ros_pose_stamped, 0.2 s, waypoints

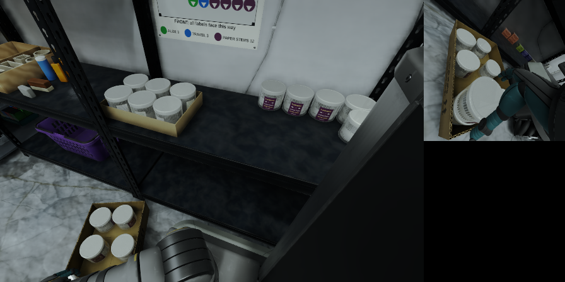R 490 156 176, -1 -1 -100, -34 -94 1, 81, tips 12 -24 96, 18 103 96, 4 103 97. Base. Head -69 45. Camera -31 83 993, 25 -66 -71, -94 -35 0
pose: {position: {x: 0.4898, y: 0.1563, z: 0.1758}, orientation: {x: 0.985, y: -0.174, z: -0.003, w: 0.003}}
gripper: {position: 0.0806}
thumb: {thumb_x: 0.0123, thumb_y: -0.0242, thumb_z: 0.0958}
index: {index_x: 0.0179, index_y: 0.1027, index_z: 0.0957}
middle: {middle_x: 0.0035, middle_y: 0.1028, middle_z: 0.0972}
base: {forward: 0.0000, left: 0.0000, turn_left: 0.000}
head: {pan: -1.212, tilt: 0.785}

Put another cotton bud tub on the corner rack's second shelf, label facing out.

pose: {position: {x: 0.4899, y: 0.1566, z: 0.1563}, orientation: {x: 0.984, y: -0.177, z: 0.001, w: 0.000}}
thumb: {thumb_x: 0.0132, thumb_y: -0.0192, thumb_z: 0.0988}
index: {index_x: 0.0179, index_y: 0.0977, index_z: 0.0997}
middle: {middle_x: 0.0035, middle_y: 0.0978, middle_z: 0.1012}
head: {pan: -1.195, tilt: 0.786}
